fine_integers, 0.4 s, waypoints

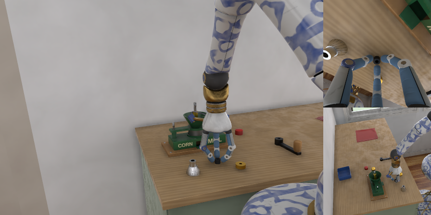R 467 75 23, 0 0 -100, 17 -98 0, 22, tips 0 -20 147, 16 10 147, -16 10 147. Base. Camera -213 364 369, 96 -17 -23, -19 -98 -8
46713,7536,2283,-31255,-2727,73,2220,0,-1952,14709,1615,956,14696,-1640,961,14670,0,0,0

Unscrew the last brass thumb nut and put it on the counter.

49698,6319,10109,-31142,3723,21,3822,0,-2733,14709,2347,1375,14699,-2304,1382,14673,10,-11,3
